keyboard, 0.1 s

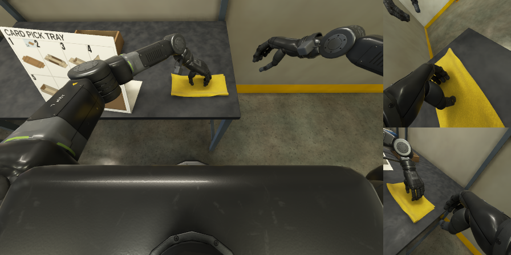R 264 401 440, -32 94 7, -42 -21 89, 30, tips 15 24 124, 21 69 125, 4 69 125, -13 70 121, -28 72 109. L 35 555 475, -1 100 0, -100 -1 0, 48, tips 15 -15 124, 21 -78 125, 4 -78 126, -13 -79 121, -28 -81 109. Base. Head 0 66. Camera 574, 0 92 39, 100 0 0

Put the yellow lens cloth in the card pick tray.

L> f2
